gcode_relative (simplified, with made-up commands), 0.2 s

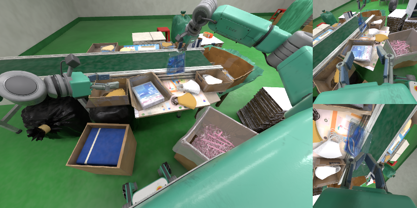R 642 -436 972, 54 -1 -84, 84 1 54, 3. L 489 -13 982, 31 -87 -37, -94 -34 0, 61. Base. Head -25 50. Camera 114 -34 1237, 58 -27 -77, -42 -91 0

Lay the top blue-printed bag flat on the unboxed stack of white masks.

T1 G91 G1 X2.1 Y-28.7 Z-12.0 A0.2 B-2.2 C-3.8 S0.0
T2 G91 G1 X-0.2 Y-0.3 Z0.3
